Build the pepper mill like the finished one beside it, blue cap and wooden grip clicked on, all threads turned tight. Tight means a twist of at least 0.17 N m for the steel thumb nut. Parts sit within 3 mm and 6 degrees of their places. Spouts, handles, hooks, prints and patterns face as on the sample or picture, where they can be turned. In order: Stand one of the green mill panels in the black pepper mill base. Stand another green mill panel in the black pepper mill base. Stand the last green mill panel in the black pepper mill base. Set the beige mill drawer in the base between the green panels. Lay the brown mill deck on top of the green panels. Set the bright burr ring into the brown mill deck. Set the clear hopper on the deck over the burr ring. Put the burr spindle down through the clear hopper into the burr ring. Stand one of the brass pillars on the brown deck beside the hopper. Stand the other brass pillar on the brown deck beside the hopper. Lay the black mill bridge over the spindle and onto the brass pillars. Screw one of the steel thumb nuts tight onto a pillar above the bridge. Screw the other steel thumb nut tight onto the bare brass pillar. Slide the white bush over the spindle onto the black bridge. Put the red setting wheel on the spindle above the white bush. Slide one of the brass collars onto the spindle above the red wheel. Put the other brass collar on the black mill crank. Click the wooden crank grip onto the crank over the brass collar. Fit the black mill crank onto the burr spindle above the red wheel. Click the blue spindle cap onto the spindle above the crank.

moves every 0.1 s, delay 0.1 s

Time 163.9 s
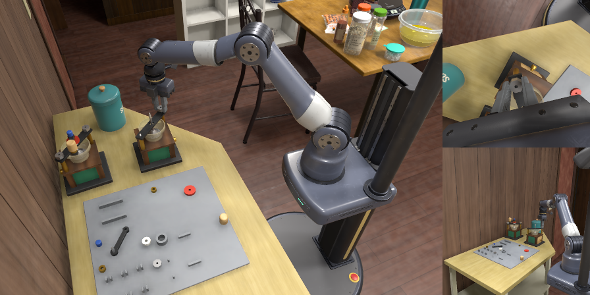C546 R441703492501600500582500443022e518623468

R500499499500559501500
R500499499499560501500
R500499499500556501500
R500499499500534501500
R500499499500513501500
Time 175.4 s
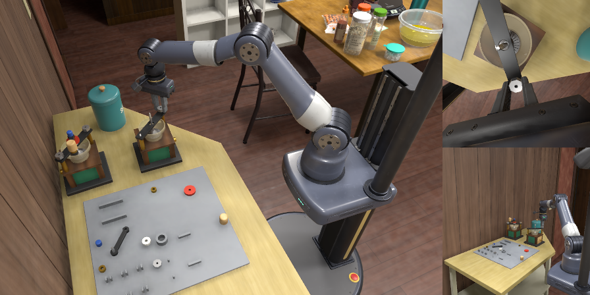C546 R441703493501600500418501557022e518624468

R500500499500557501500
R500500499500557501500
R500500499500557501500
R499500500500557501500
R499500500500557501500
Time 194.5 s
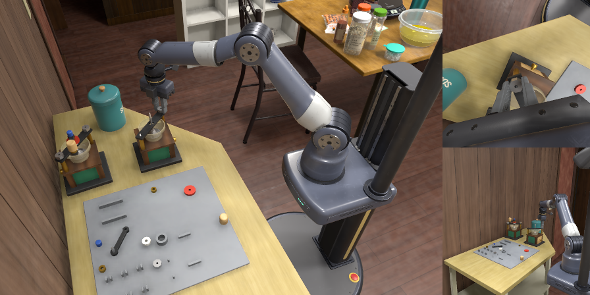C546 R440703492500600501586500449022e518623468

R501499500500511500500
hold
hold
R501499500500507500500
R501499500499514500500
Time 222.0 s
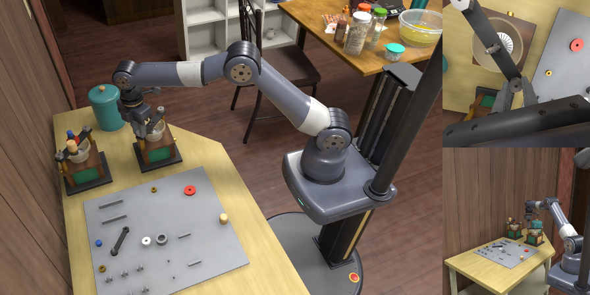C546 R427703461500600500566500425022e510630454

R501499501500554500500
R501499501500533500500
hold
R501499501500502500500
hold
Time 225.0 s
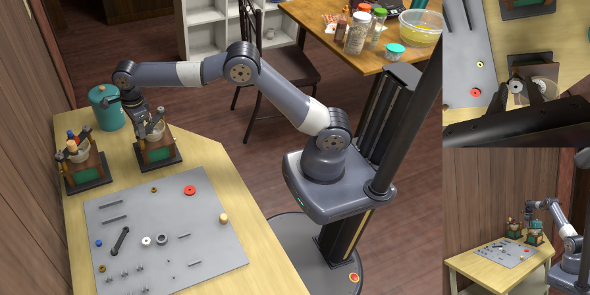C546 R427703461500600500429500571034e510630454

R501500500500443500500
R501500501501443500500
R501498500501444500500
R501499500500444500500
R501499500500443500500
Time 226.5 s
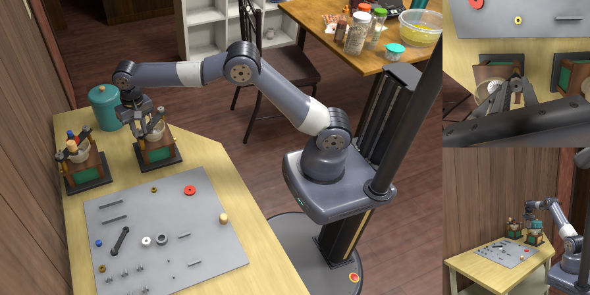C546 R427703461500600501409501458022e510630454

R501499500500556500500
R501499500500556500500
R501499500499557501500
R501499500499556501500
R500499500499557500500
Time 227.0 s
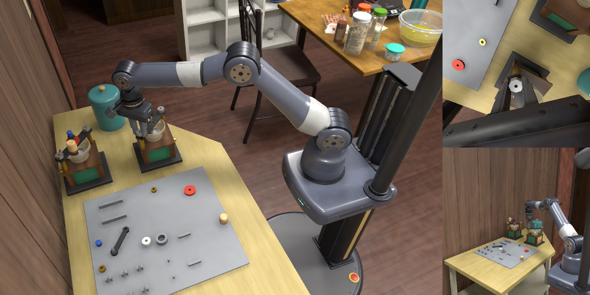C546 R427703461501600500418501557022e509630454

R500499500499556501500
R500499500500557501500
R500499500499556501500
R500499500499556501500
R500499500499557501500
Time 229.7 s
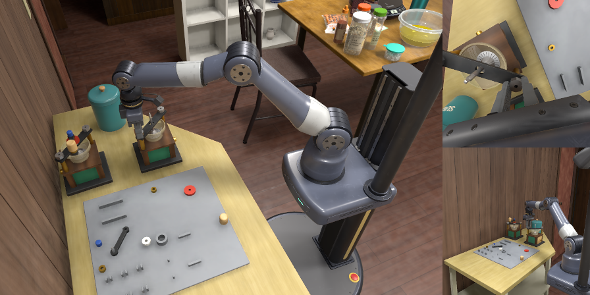C546 R426703461500600500520500402025e510630454

hold
hold
R502499500500498500500
R502499501500480501500
R502499501500458501500
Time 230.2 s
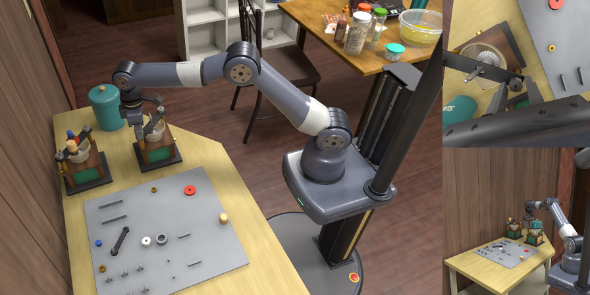C546 R427703461500600500532500405034e510630454

R502499501501447500500
R501499500501444500500
R501499500500443500500
R501499500500444500500
R501499501500444500500
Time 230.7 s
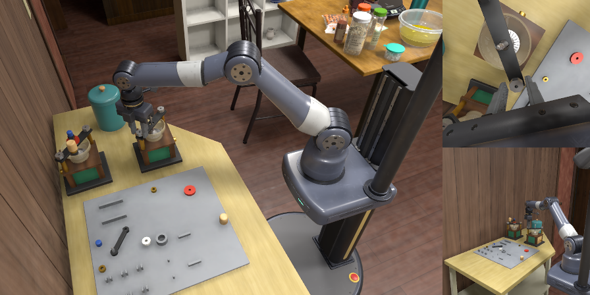C546 R427703461500600500598500479034e510630454

R501499500500444500500
R502499500500443500500
R502499500501443500500
R501499501501444500500
R501500500500443500500
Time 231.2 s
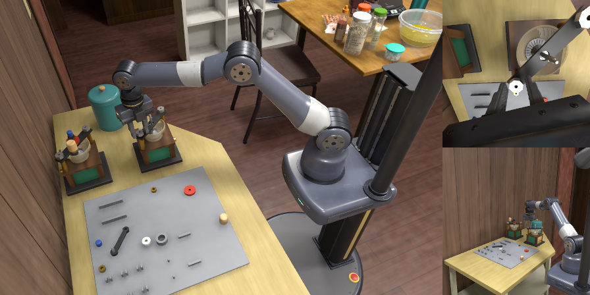C546 R427703461500600500567500574034e510630454

R501500500500443500500
R502499500500443500500
R501499500500443500500
R501499501500443500500
R501499501501444500500
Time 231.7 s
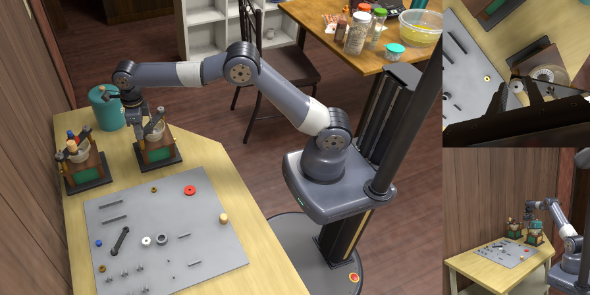C546 R427703461501600499467501594034e509631454

R502499500501444500500
R501499500500443500500
R501499500500443500500
R501499500500443500500
R501499500500443501500
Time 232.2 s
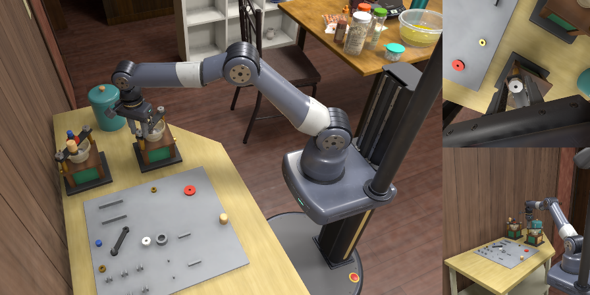C546 R427703461501600500402501518034e509631454

R501499501500444501500
R502499501501444500500
R501499500501443500500
R501499499500445500465
R501499500500461500500
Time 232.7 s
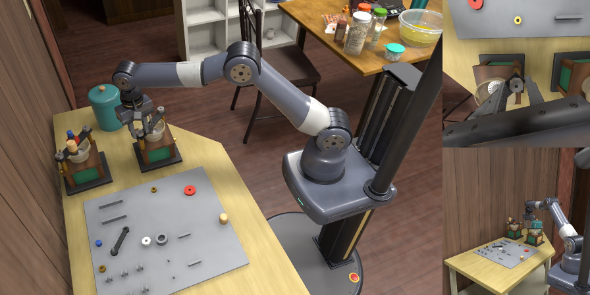C546 R427703461500600501435501424028e510630454

R501499501500484500500
hold
R501499501500502500500
R501499501500520500500
R501499501500542500500
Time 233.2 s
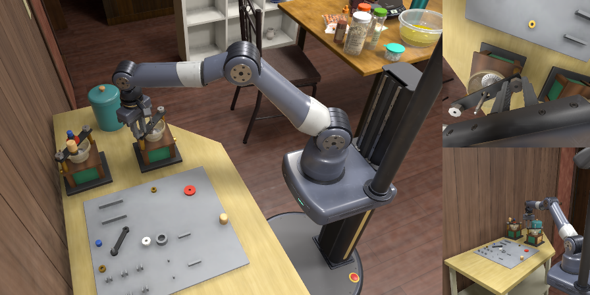C546 R427703461500600501437501422022e510630454

R501499501500554500500
R501499500500556500500
R501499500500556500500
R501499500500557500500
R501499501500557501500
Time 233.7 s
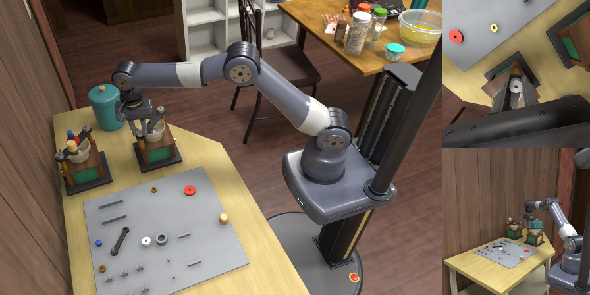C546 R427703461501600501401501514022e509631454

R501499501499556501500
R501499501499556501500
R501499500499557501500
R501499500499556501500
R501499500499557501500
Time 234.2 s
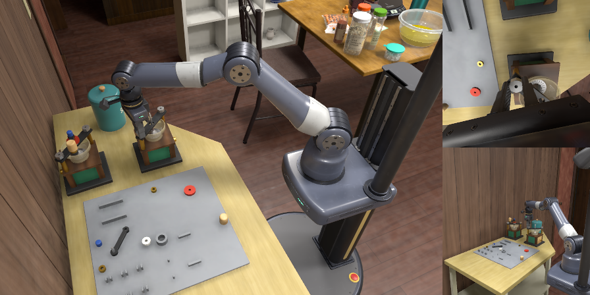C546 R427703461501600500463500593022e509631454

R501499500499558501500
R501499500499558501500
R501499500500557501500
R501499501500557501500
R501499501500557501500
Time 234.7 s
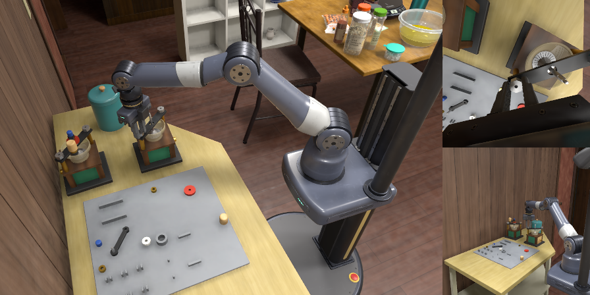C546 R427703461501600499571500570022e509630454

R501499501500557501500
R501499501500557501500
R501499501500556501500
R501499501500556501500
R501499501500556501500
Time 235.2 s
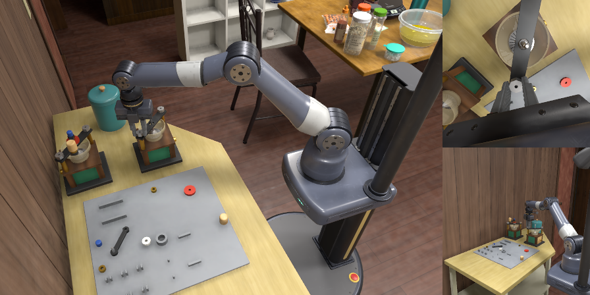C546 R427703461500600499599500483022e510630454

R501499501500557501500
R501499501500556501500
R501499501500557501500
R501499501500556501500
R501499501500537501500
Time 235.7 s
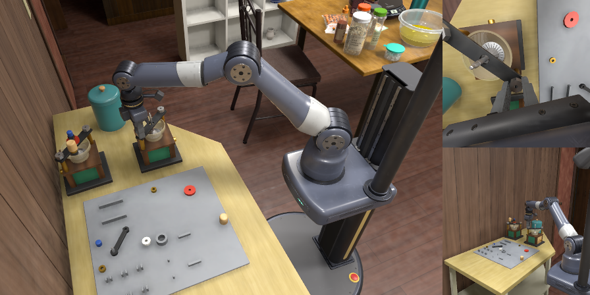C546 R427703461500600500534500406022e510630454

R501499501500516501500
hold
hold
R501499501500499501512
hold
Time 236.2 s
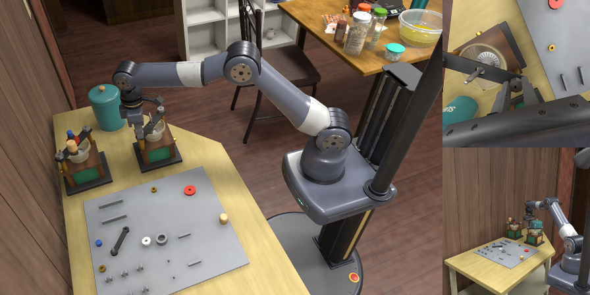C546 R427703461500600500520500402028e510630454

hold
hold
R501499500500498500500
R501499500500481500500
R501499500501459500500
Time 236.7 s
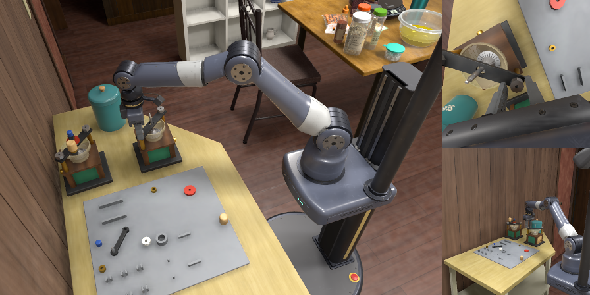C546 R427703461499600500531500405034e510630454

R501500500501446500500
R501500500500443500500
R501499500500444500500
R502499500500444500500
R502499500500443500500
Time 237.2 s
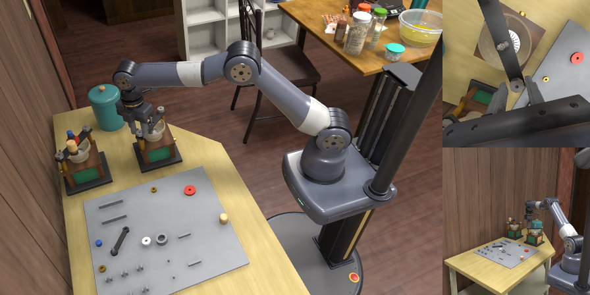C546 R427703461500600500598500479034e510630454

R501499500500444500500
R501499500500444500500
R501499500501442500500
R501499501501444501500
R501499500500443500500
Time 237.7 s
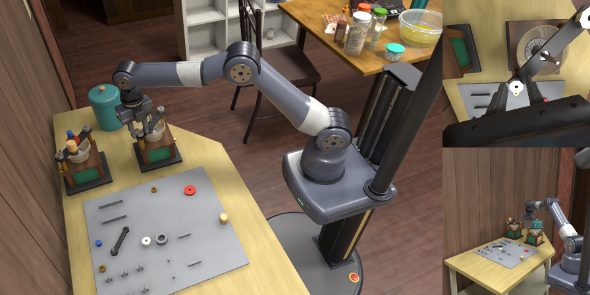C546 R427703461500600500567500574034e510630454

R502499500500443500500
R501500500500444500500
R501499500500443500500
R501499501501444500500
R502499501501444500500
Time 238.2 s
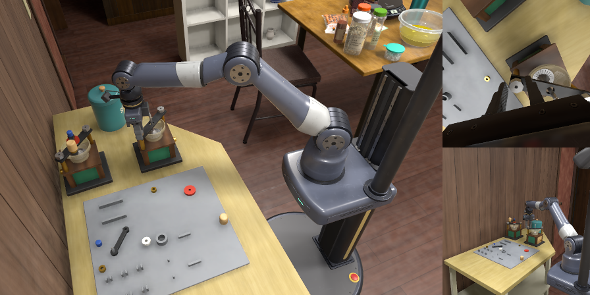C546 R427703461501600500468500595034e509631454

R502499500500443500500
R501499500500443500500
R501499500500443500500
R501499500500443500500
R501499500500443501500
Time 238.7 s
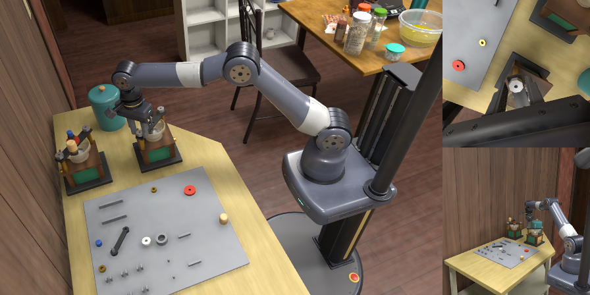C546 R427703461501600500402501518034e509631454

R501499500501444501500
R501499500501443500500
R501499500500443500500
R501500501500445500465
R501499501500462500500
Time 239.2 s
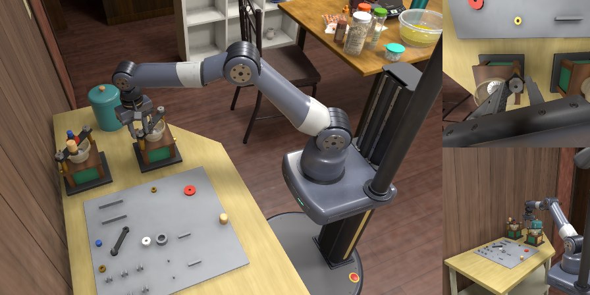C546 R427703461500600500434500424034e510630454

R501499500500484500500
hold
R502499500500502500500
R502499500500519501500
R502499500500542500500
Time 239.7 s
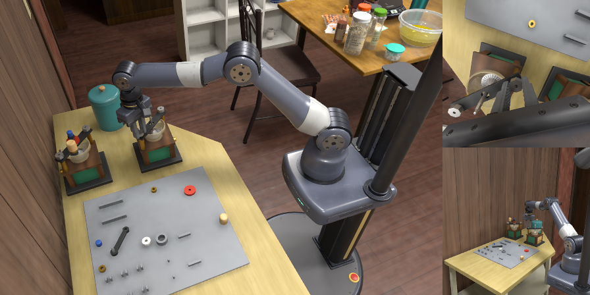C546 R427703461500600500437500422023e510630454

R502499500500555500500
R501499500500557500500
R501499500500557500500
R501499500500558500500
R501499500500556500500
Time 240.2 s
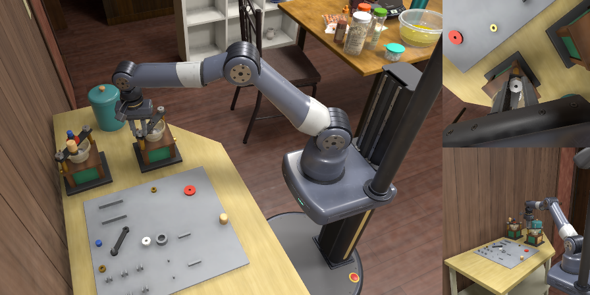C546 R427703461501600501401501516023e509630454

R501499500499557500500
R501499500499557501500
R500499500499557501500
R500499500499557501500
R500499500499558501500
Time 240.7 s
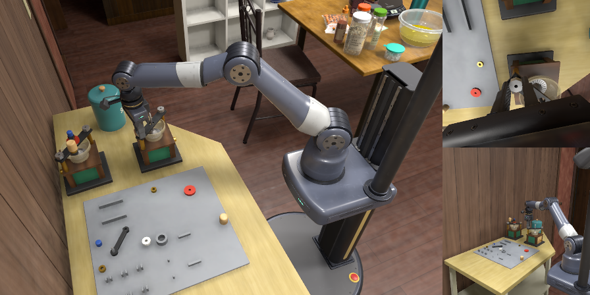C546 R427703461501600500466500594023e509631454

R500499500499557501500
R500499500499558501500
R500499501499558501500
R500499501500558501500
R500499501500558501500
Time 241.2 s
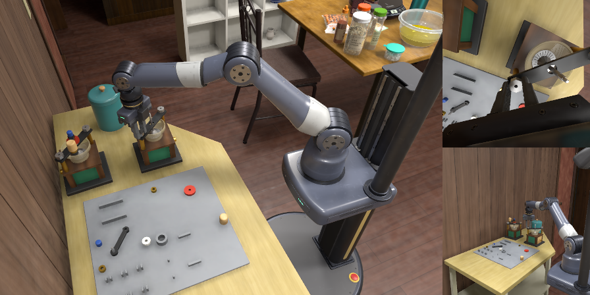C546 R427703461501600500566500575023e509630454

R500499501500557501500
R500499501500558501500
R500499501500558501500
R500499501500557501500
R501499502500556501500
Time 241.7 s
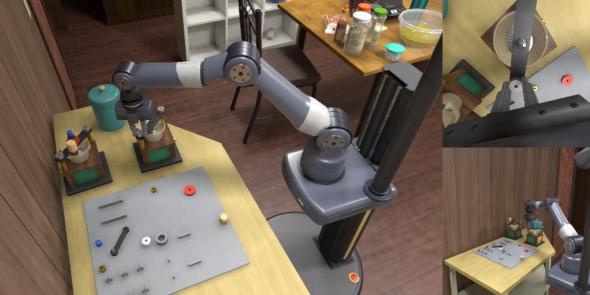C546 R427703461500600499598499479023e509630454

R501499502500558501500
R501499502500557501500
R501499501500543501500
R501499501500528501500
R501499501500519501500
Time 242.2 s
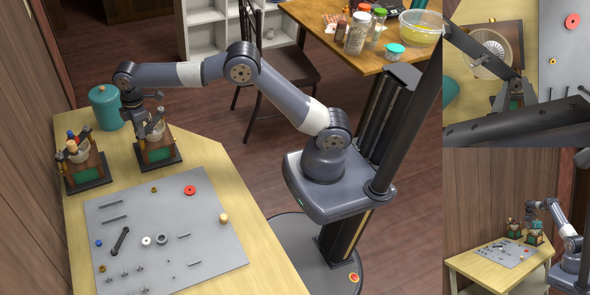C546 R427703461500600500548500412023e510630454

R501499501500517501500
R501499501500517501500
R501499501500517501500
R501499501500511501500
hold
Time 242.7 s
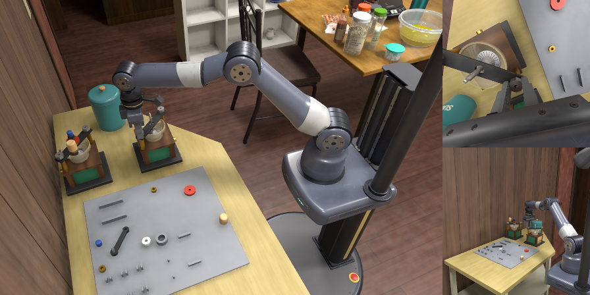C546 R427703461500600500520500402023e510630454

hold
R502499501500500501512
hold
hold
hold
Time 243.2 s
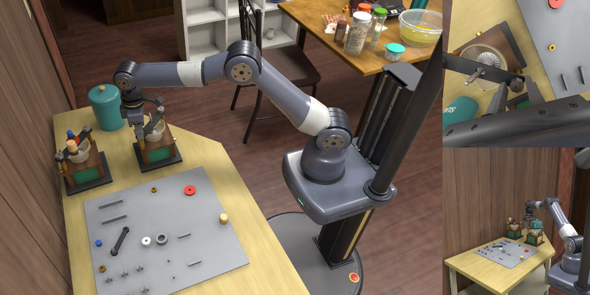C546 R427703461499600500520500402035e510630454

R500499500500498500500
R501499500500482500500
R501499500501462500500
R501499500501451500500
R501499500500448500500
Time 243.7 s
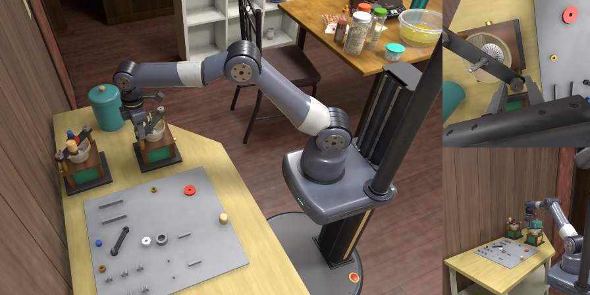C546 R427703461499600500562501421035e510630454

R501499500500447500500
R502499500500447500500
R502500500500447500500
R501500500500449500465
R501499500500464500500
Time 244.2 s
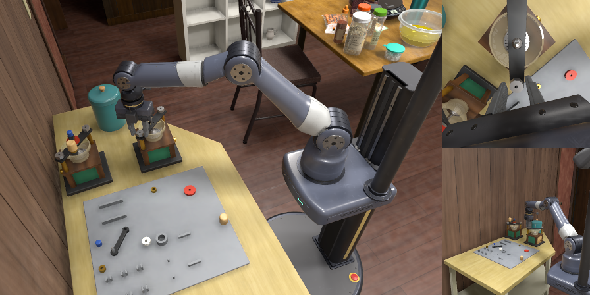C546 R427704461500600499600500507029e510630454

hold
hold
hold
R501499501500506501500
R501499501500513501500
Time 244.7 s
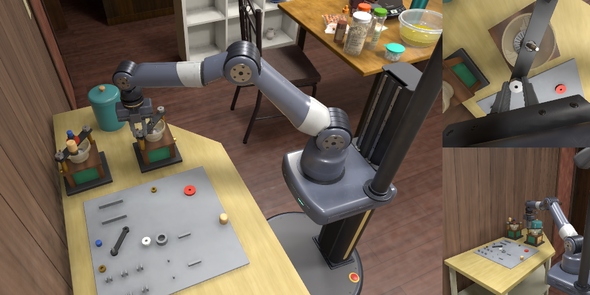C546 R427704461500600499599500517023e510630454

R501499501500517501500
R501499501500517501500
R501499501500517500500
R501499501500517500500
R501499501500517501500
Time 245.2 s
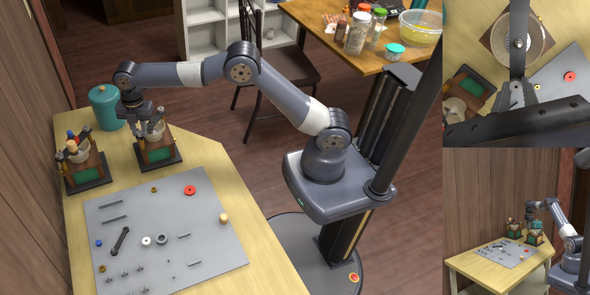C546 R427704461500600499599500485023e510630454

R501499501500517501500
R501499501500512500500
hold
hold
R501499501500507500500
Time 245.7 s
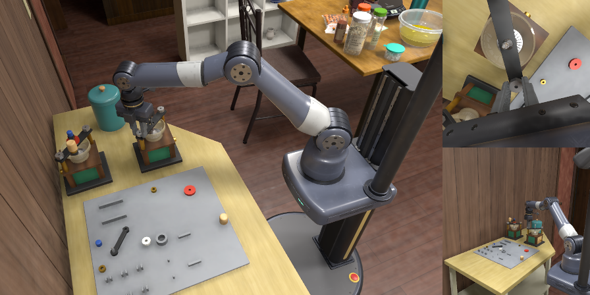C546 R427704461500600499595500468023e510630454

R501499501500514500500
R501499501500517500500
R501499501500517500500
R501499501500517500500
R501499501500517500500
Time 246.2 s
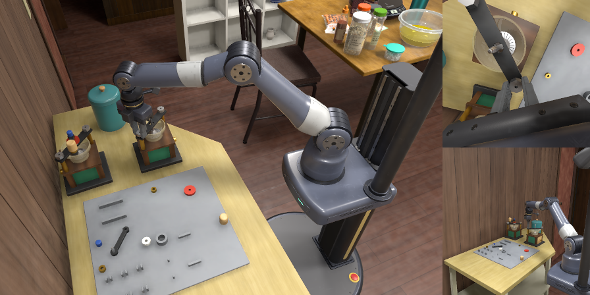C546 R427704461500600500581500442023e510630454

R501499501500518500500
R501499501500516500500
R501499501500510500500
hold
hold
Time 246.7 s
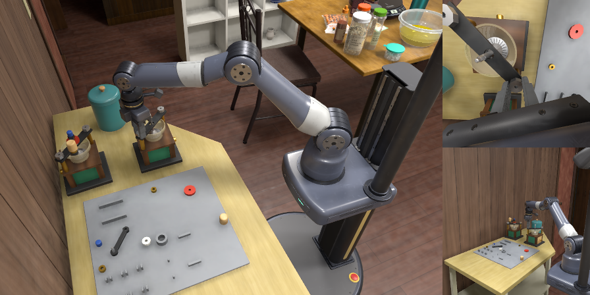C546 R427704461500600500566500425023e510630454

R501499501500507500500
R501499501500514500500
R501499501500517500500
R501499501500518500500
R501499501500517500500
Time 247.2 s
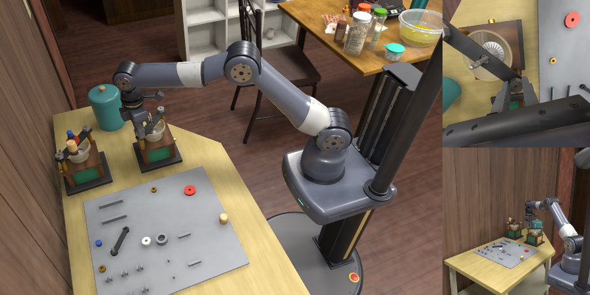C546 R427704461500600500547500411023e510630454

R501499501500517500500
R501499501500517500500
R501499501500516500500
R501499501500510501500
hold
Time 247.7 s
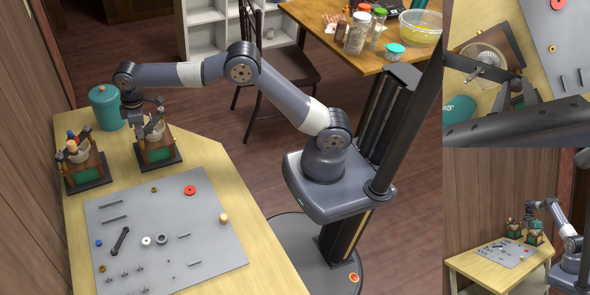C546 R427704461500600500520501402023e510630454

hold
R501499501500500500511
hold
hold
hold
